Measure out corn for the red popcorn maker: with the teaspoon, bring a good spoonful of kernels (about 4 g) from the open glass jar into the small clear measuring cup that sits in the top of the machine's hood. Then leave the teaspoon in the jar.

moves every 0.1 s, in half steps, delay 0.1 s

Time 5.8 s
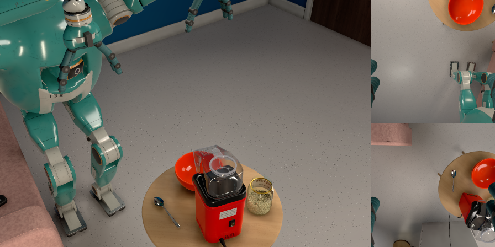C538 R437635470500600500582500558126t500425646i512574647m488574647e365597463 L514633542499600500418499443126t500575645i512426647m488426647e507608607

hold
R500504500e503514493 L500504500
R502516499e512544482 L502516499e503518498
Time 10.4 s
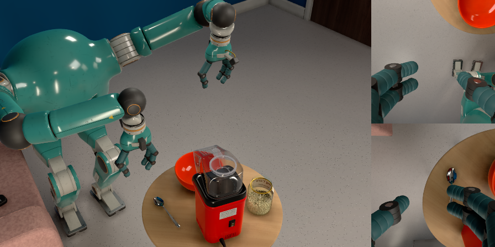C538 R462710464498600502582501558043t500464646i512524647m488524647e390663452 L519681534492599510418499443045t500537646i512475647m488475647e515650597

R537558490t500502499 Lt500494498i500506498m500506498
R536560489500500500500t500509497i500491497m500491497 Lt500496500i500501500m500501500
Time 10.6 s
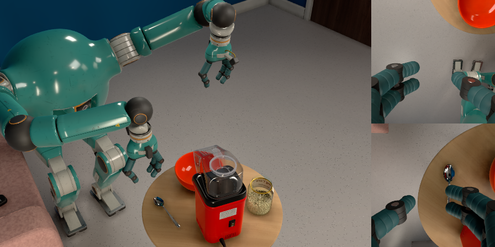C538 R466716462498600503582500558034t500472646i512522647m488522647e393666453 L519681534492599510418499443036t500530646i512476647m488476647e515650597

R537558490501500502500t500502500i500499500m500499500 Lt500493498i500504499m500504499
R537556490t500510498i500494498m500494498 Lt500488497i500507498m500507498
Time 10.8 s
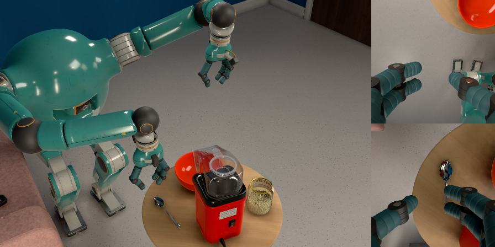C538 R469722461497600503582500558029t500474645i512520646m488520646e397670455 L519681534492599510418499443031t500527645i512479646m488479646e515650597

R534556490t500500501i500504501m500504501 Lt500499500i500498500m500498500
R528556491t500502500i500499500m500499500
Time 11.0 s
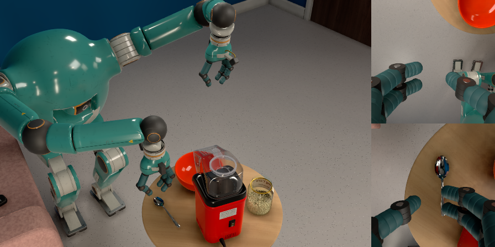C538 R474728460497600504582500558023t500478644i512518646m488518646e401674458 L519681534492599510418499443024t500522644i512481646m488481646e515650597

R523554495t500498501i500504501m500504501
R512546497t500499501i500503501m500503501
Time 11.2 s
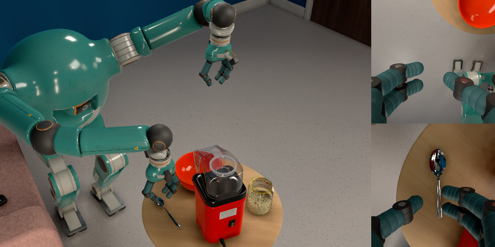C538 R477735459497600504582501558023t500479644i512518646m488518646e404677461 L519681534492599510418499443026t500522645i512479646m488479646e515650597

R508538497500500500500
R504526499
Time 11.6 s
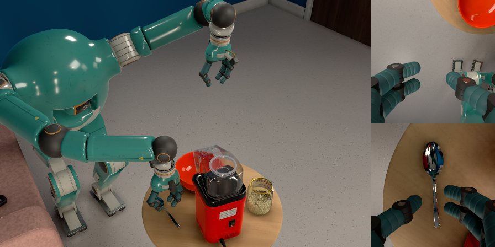C538 R479743459496600504582501558026t500478645i512521647m488521647e407682464 L519681534492599510418499443030t500524645i512477646m488477646e515650597

hold
hold
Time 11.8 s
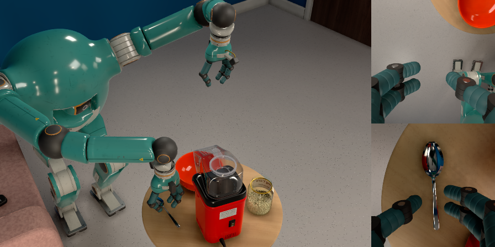C538 R479744459496600504582501558026t500478645i512521647m488521647e406683464 L519681534492599510418499443030t500524645i512477646m488477646e515650597

hold
R500502500
R500506500
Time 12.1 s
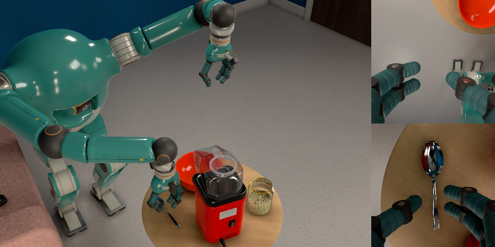C538 R479744459496600504582501558026t500478645i512521647m488521647e406683464 L519681534492599510418499443030t500524645i512477646m488477646e515650597

R498508501502502499500
R498508501
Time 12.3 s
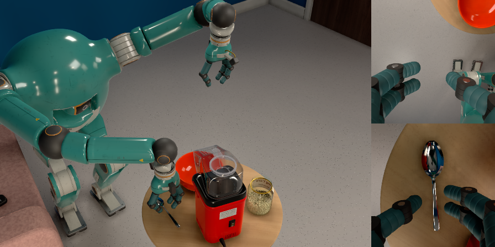C538 R479745459497600504582500558026t500478645i512521647m488521647e406683464 L519681534492599510418499443030t500524645i512477646m488477646e515650597

R498508501
R501510502
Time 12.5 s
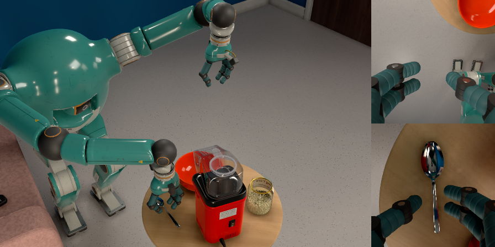C538 R479746459497600505582500557026t500478645i512521647m488521647e406684463 L519681534492599510418499443030t500524645i512477646m488477646e515650597

R500510500
R500510500
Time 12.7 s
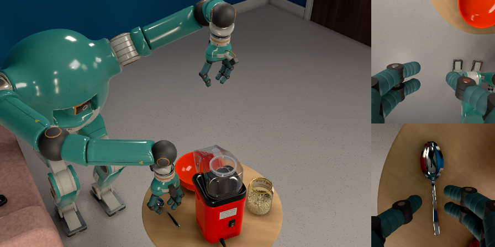C538 R479747459497600505582500557026t500478645i512521647m488521647e406684463 L519681534492599510418499443030t500524645i512477646m488477646e515650597

R500508500
R500510500
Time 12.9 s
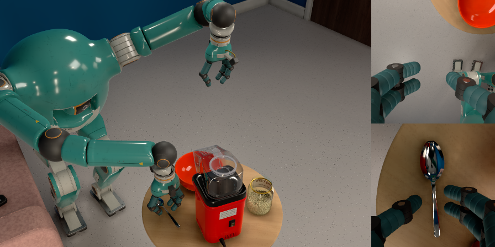C538 R479748459497600505582500557026t500478645i512521647m488521647e406685463 L519681534492599510418499443030t500524645i512477646m488477646e515650597

R500510500
R500510500
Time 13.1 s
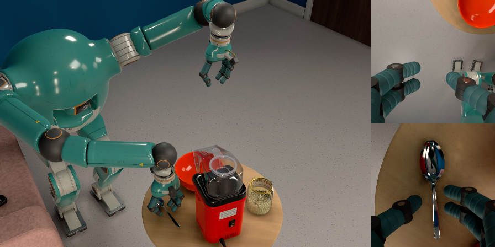C538 R479749459497600505582500557026t500478645i512521647m488521647e406685463 L519681534492599510418499443030t500524645i512477646m488477646e515650597

R500508500
R500510500
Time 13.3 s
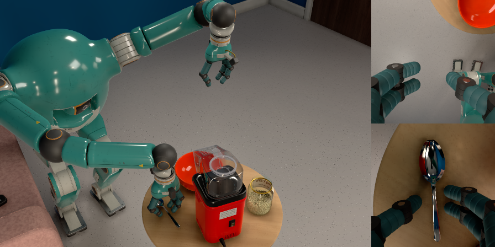C538 R479750459497600505582500557026t500478645i512521647m488521647e406686464 L519681534492599510418499443030t500524645i512477646m488477646e515650597

R500500500
hold
hold
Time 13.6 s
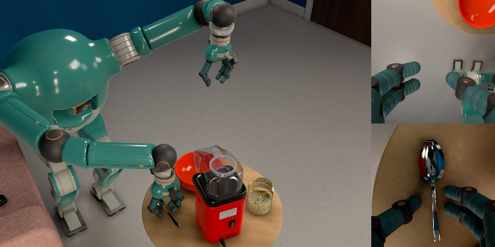C538 R479750459497600505582500557026t500478645i512521647m488521646e406686464 L519681534492599510418499443030t500524645i512477646m488477646e515650597

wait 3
Rt500503500i500497500m500497500 L498504497497498502500
Rt500505500i500495500m500495500 L496508491493498507500
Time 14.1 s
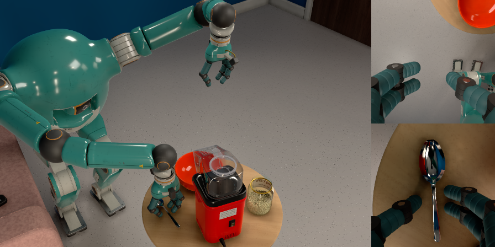C538 R479750459497600505582500557026t500478645i512521647m488521646e406686464 L519681534492599510418499443030t500524645i512477646m488477646e515650597

L493512483489496512500
Rt500505500i500495500m500495500 L489516476484494515500e506520506
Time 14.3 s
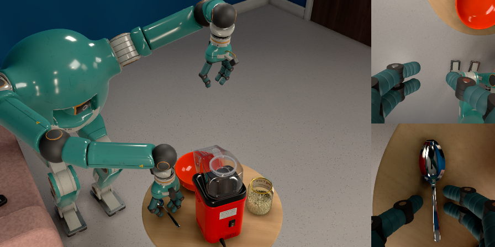C538 R479750459497600505582500557022t500480645i512519647m488519647e406686464 L519682533489599507418496442030t500524645i512477646m488477646e515650597

Rt500505500i500495500m500495500 L487522473479492519500e508528512
Rt500505500i500495500m500495500 L486526468477490523500e505524516
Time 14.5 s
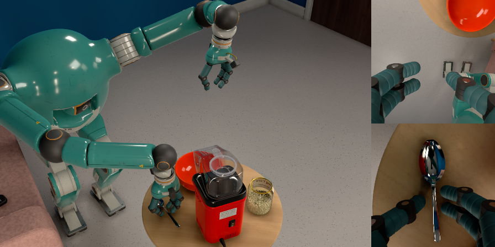C538 R479750459497600505582500557016t500483645i512516647m488516646e406686464 L517683531484599501420488441030t500524645i512477646m488477646e515652598

Rt500505500i500495500m500495500 L484526465476488525500e503522519
Rt500505500i500495500m500495500 L483528463474488527500e503526522
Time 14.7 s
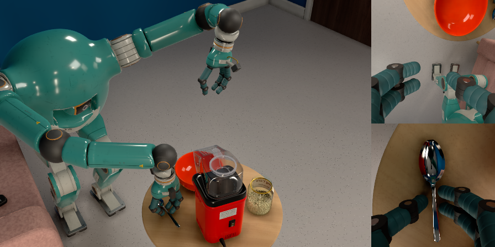C538 R479750459497600505582500557010t500486645i512513647m488513647e406686464 L516686527476597492424476440030t500524645i512477646m488477646e516655600

Rt500505500i500495500m500495500 L483530463472488526500
Rt500499500i500495500m500499500 L483530463472490526500
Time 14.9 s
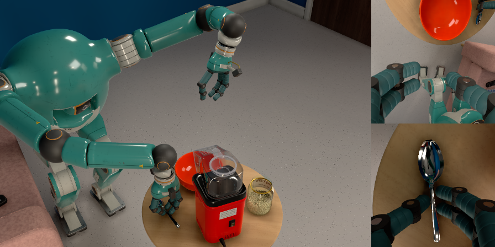C538 R479750459497600505582500557005t500489645i512510647m488511647e406686464 L513689523467593482430463439030t500524645i512477646m488477646e516658602

Rt500502499i500498499m500498499 L482528462473490525500
Rt500506497i500497498m500496498 L482530462473488525500
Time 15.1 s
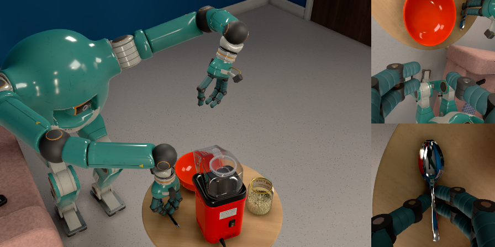C538 R479750459497600505582500557004t500489646i512509647m488510647e406686463 L511692519460587471436451441030t500524645i512477646m488477646e516660604

Rt500509497i500497498m500495498 L482530462472488526500
R500498500t500508497 L483530463473488528500
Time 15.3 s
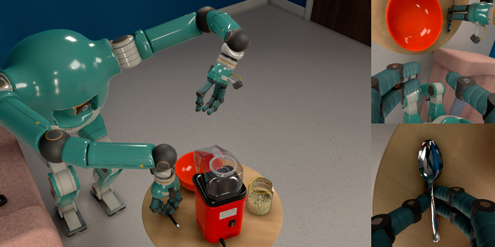C538 R479750459497600505582500557003t500489646i512508647m488510646e406686463 L509695514454579461444439444030t500524645i512477646m488477646e516661607

R500492500i500496498 L482530462473488528500
R499486503t500506497i500495498 L480532463472488526500
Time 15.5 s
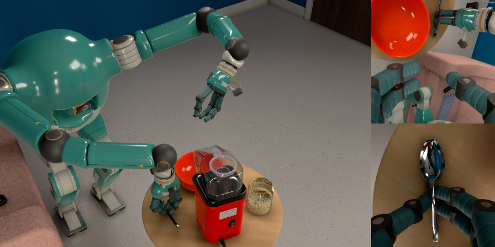C538 R479750459497600505582500557002t500490645i512509647m488510646e406686463 L507698510448570451453429448030t500524645i512477646m488477646e516662609

R499474506 L480530463473490525500
R499464510500496500500 L480530463473490525500
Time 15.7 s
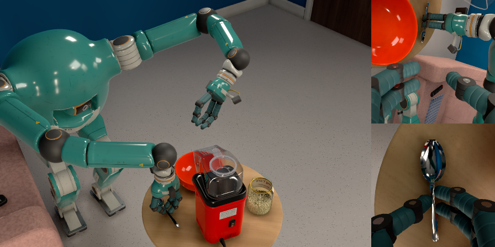C538 R479748459497600505582500557002t500491645i512509647m488510646e406686463 L505701505444559442463419454030t500524645i512477646m488477646e516664610

R500450522500492500500 L481532460472488526500
R500438536500486500500 L479530461472488526500
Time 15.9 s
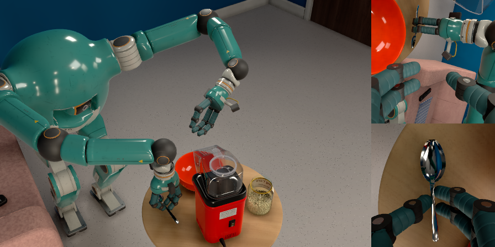C538 R479745460497600505582500558002t500490645i512509647m488510646e406684463 L503704501441547434472412461030t500524645i512477646m488477646e516665609

R500426550500482500500 L479528461475488524500
R501418559500478500500e507452510 L479526461477490523500
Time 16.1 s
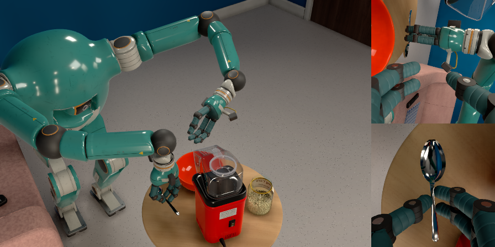C538 R478738464497600505579500562002t500490645i512509647m488510646e405681462 L501707497441535427483406470030t500524645i512477646m488477646e517666608

R501416564500476500500e508448516 L479524461480492520500
R500416565500474500500 L477520462484492515500
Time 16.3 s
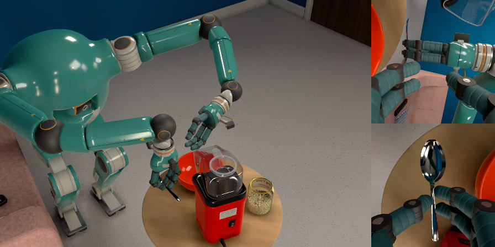C538 R479729470497600504574500568002t500490645i512509647m488510646e406676463 L498709492441523423492403477030t500524645i512477646m488477646e518668604

R499426560501476502500 L477514462488494510500
R500438550501482502500 L477510465493496507500
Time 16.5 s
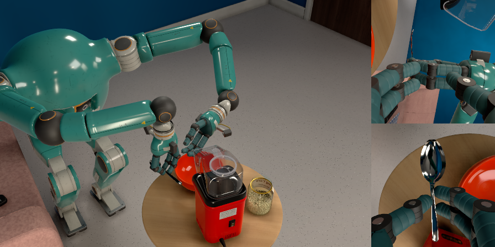C538 R479720477497600503567500575002t500490645i512509647m488510646e407670465 L496712488442515420498402483030t500524645i512477646m488477646e520670600

R501456535500488500500 L480506470497498502500e507506471
R500470522500492500500 L482502476
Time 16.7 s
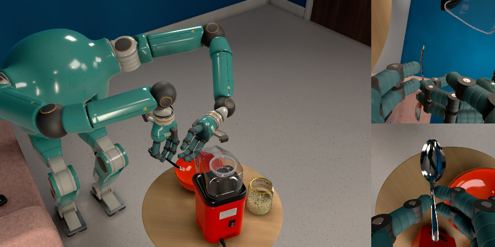C538 R479713483496600503561500579002t500490645i512509647m488510646e408667468 L494713484443511419501401486030t500524645i512477646m488477646e520672597

R499486510 L488500482
R499496503 L491502487
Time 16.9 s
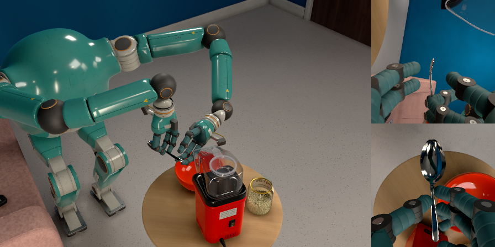C538 R479710486496600503558500581002t500490645i512509647m488510646e409665469 L492713481443511418501401486030t500524645i512477646m488477646e521672594

hold
R500500500500498500500
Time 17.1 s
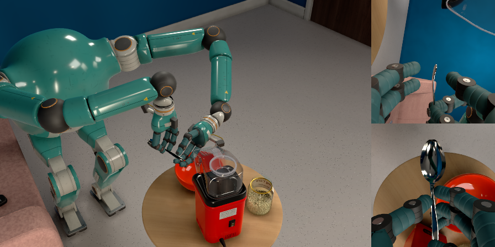C538 R479709486496600503558500581002t500490645i512509647m488510646e409664469 L491713480443511419501401486030t500524645i512477646m488477646e521673593

hold
hold
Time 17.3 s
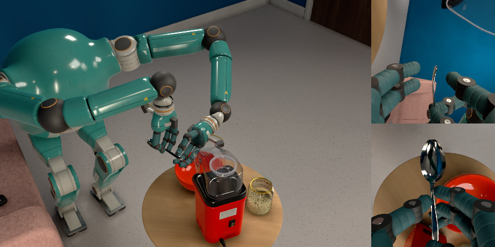C538 R478709486496600503558500582002t500490645i512509647m488510646e409664469 L491713480443511418501401486030t500524645i512477646m488477646e521673593

L497498502t500496500i500503500m500503500
L496498505i500504500m500504500
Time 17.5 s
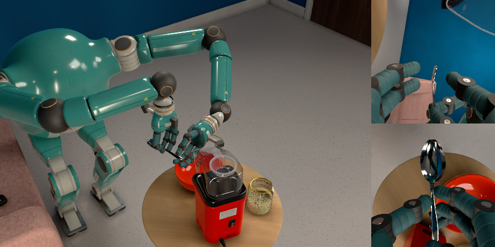C538 R479709486496600503558500582002t500490645i512509647m488510646e409664469 L491713480443511418501401486030t500524645i512477646m488477646e521673593

Lt500496500
Lt500496500i500504500m500504500
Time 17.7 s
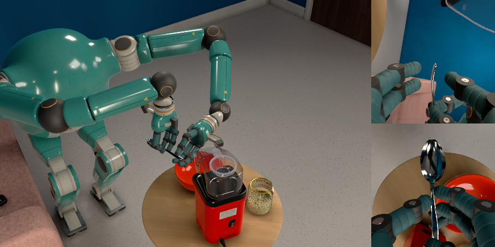C538 R478709486496600503558500582002t500490645i512509647m488510646e409664469 L490713480443511418501401486025t500522645i512479646m488479646e521673593

Lt500496500i500504500m500504500
Lt500496500i500504500m500504500
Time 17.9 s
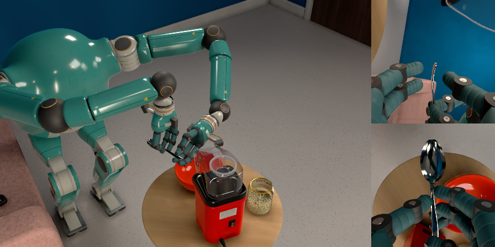C538 R479709486496600503558500582002t500490645i512509647m488510646e409665469 L490713480443511418501401486021t500520645i512481646m488481646e521673593

Lt500496500i500504500m500504500
Lt500496500i500504500m500504500
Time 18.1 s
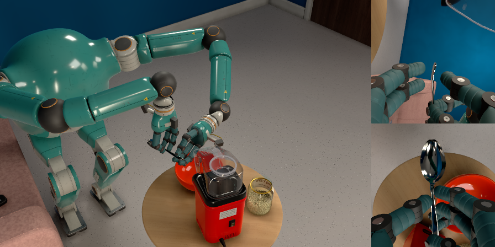C538 R479709486496600503558500582002t500490645i512509647m488510646e409665469 L490713480443511418501401486016t500517645i512483646m488483646e521673593

Lt500496500i500504500m500504500
Lt500496500i500504500m500504500
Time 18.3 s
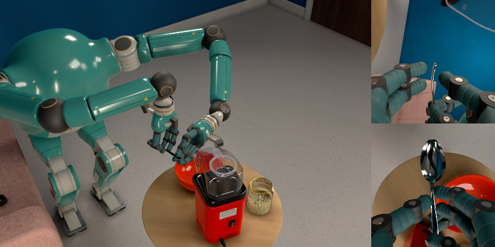C538 R479709486496600503558500582002t500490645i512509647m488510646e409665469 L490713480443511418501401486012t500515645i512485646m488485646e521673593

Lt500496500i500504500m500504500
Lt500496500i500504500m500504500
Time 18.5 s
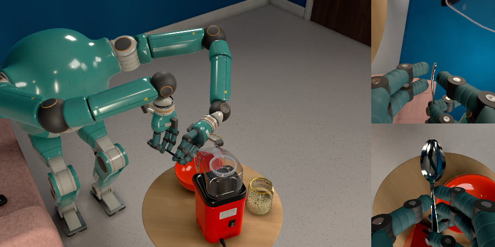C538 R479709486496600503558500582002t500490645i512509647m488510646e409665469 L490713480443511418501401486007t500512645i512488646m488488646e521673593

Lt500496500i500504500m500504500
Lt500496500i500504500m500504500
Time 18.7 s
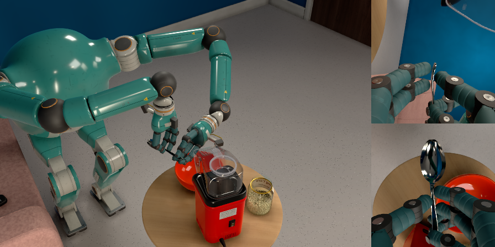C538 R479709486496600503558500582002t500490645i512509647m488510646e409665469 L490713480443511418501401486003t500510645i512490646m488490646e521673593

Lt500498500i500505500m500505500
Lt500496498i500503499m500503499
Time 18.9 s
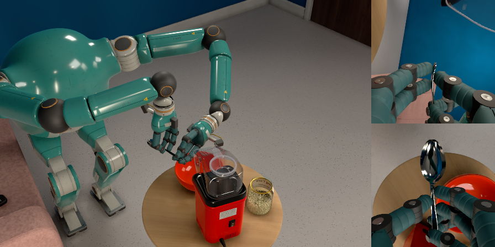C538 R479709486496600503558500582002t500490645i512509647m488510646e409665469 L490713480443511418501401486000t500508646i512492647m488491647e521673593

Lt500487493i500509495m500510495
Lt500478487i500515491m500516491
